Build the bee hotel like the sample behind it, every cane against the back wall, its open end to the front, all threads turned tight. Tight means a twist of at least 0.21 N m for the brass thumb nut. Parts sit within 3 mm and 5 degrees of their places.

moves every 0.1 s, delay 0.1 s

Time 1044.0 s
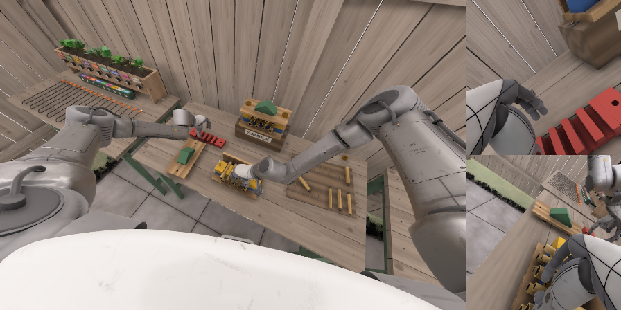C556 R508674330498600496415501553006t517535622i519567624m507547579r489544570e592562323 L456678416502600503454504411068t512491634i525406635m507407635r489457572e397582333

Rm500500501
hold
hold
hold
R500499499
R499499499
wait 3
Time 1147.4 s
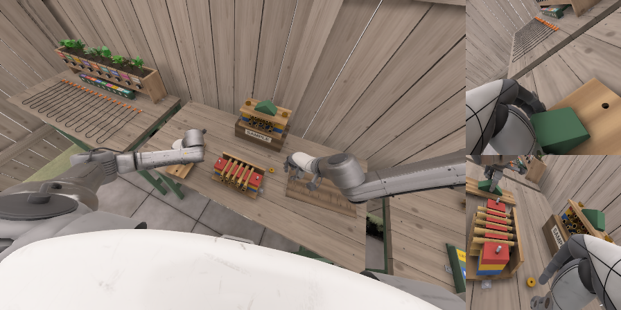C556 R561644328498600500458499591010t516532634i516569636m507547579r489544571e641542284 L433680377497600501593503463050t513485634i525419635m507419636r489457571e392606313

R519496498500506498500 Lt502475496i499507499m500510497r500500497
Lt502473495i498512498m499513496r500500497
Lt502475495r500500497
Lt502474495i499515498m499515496r500500497
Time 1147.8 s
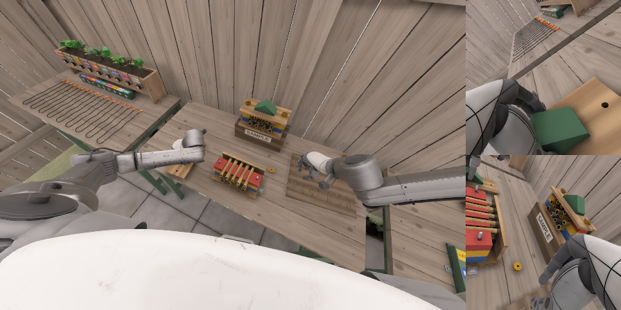C556 R571643328500600500467500595010t516532634i516569636m507547580r489544571e644539277 L433680377497600501593503463047t513481634i526419635m507418635r489457569e392606314

Lt502474494r500500497
Lt502474494i499514497r500500497
Lt502473494i499513497r500499497
Lt502473494r500499497
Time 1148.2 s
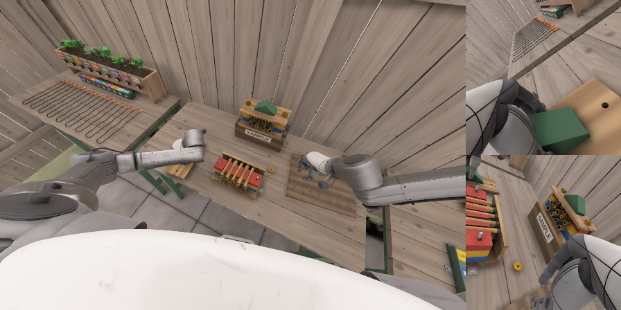C556 R571643328500600500467500595010t516532634i516569636m507547580r489544571e644539277 L433680377497600501593503463046t513482634i526420636m507419635r489457565e392606313

R499499499 Lt502473494r500499497
Lt502473494r500499498
R499499499 Lt502473494
Lt502473494r500499499
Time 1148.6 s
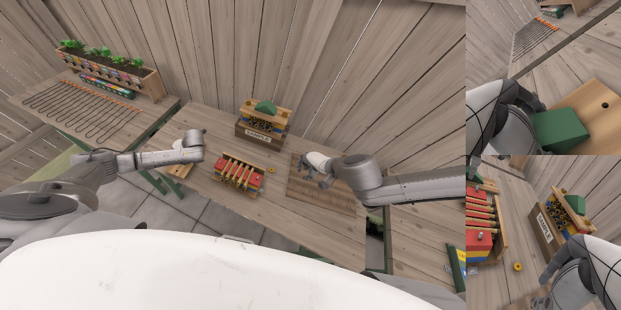C556 R570642328500600500467500594010t516532634i516569636m507547580r489544571e644539277 L433680377497600501593503463046t513482634i526420635m507419635r489455561e392606313

Lt501473494r499498499
Lt501473494
L500491499t501473494m500513496
L500480499t501473494
L500465499t501473494
L501452499500501500500t501473494e490483507
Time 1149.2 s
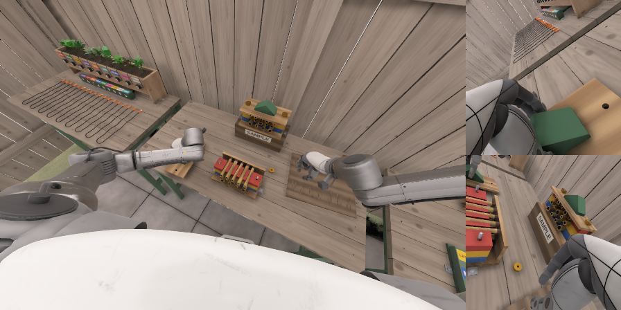C556 R570643328500600500467500594010t516532634i516569636m507547580r489544571e644539277 L433677377497600501593503463046t513482634i526420635m507419635r488453560e391605313

L504446497500504500500t501473494e490479509
L511446494500507500500t501473494e492479510
L518458490500512501500t501473494
L525472488500516501500t501473494
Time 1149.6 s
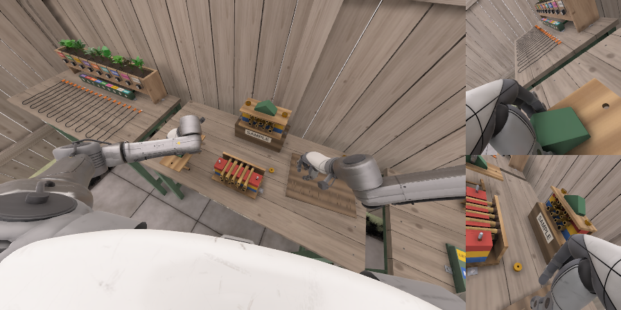C556 R570643328500600500467500594010t516532634i516569636m507547580r489544571e644539277 L435657376497600502591503458046t513482634i526420635m507419635r488453560e386598316

L529485486500518500500t501473494
L530493485499519499500t501473494
L529496485499520500500t501473494e504497506
L529497485500519500500t501473494e505497507
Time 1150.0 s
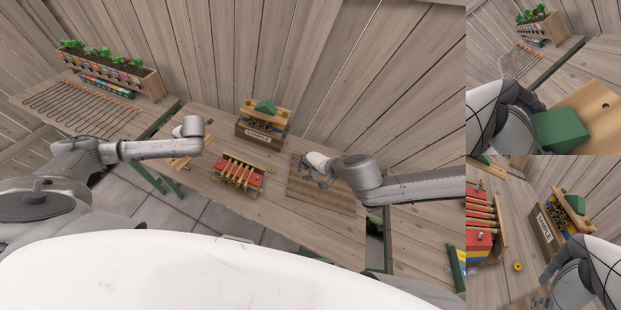C556 R570643328500600500467500594010t516532634i516569636m507547580r489544571e644539277 L446649371497600502578504437046t513482634i526420635m507419635r488453560e386596318

L529497485500519499500t501473494e505498506
L529497485500519499500t501473494e506499505
L529497485500519499500t501473494e506499506
L529497485499519500500t501473494
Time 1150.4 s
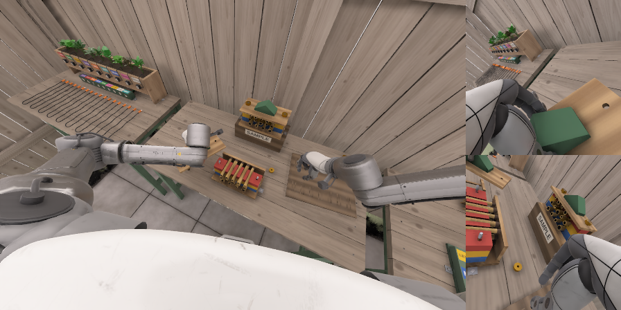C556 R570643328500600500467500594010t516532634i516569636m507547580r489544571e644539277 L458649365498600503557504418046t513482634i526420635m507419635r488453560e389595320

L528497485499519500500t501473494
L529496486500519499500t501473494
L529497486500519499500t501473494e508498507
L529497485500520500500t501473494e509497509
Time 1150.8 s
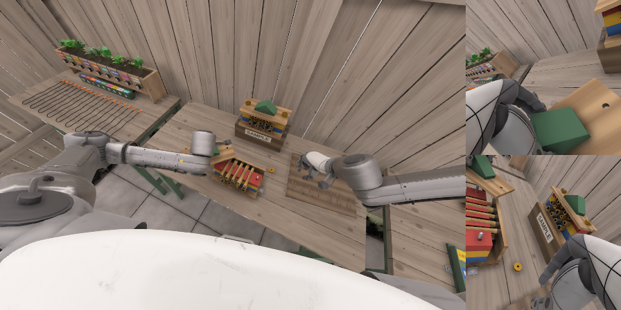C556 R570642328500600500467500594010t516532634i516569636m507547580r489544571e644539277 L471648360498600503533504406046t513482634i526420635m507419635r488453560e392595323

L529497485500520500500t501473494e509497509
L529497485500519499500t501473494e510498508
L529496485500519499500t501473494e510497508
L528496485500519499500t501473494e511497508
